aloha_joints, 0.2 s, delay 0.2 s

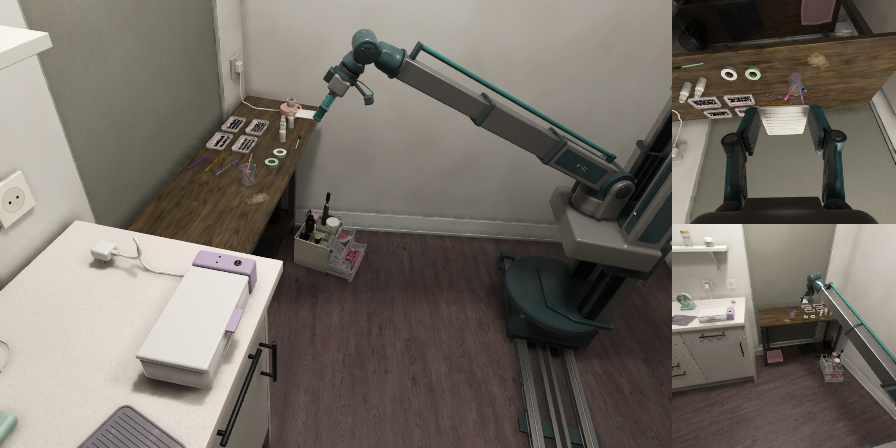R joints -19 114 280 284 -8 -87 -161, 1043 303 1036, 47 1 -88, 3 100 3, 51. Torso joints 329. Base. Camera 812 1473 1598, 10 -77 -64, -98 -19 8
[-0.326, 1.991, 0.280, 0.284, -0.136, -1.521, -2.802, 0.54, 0.329, 0.000, 0.000, 0.000]

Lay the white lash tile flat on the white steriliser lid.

[-0.333, 2.000, 0.287, 0.291, -0.138, -1.529, -2.864, 0.50, 0.329, 0.000, 0.000, 0.000]
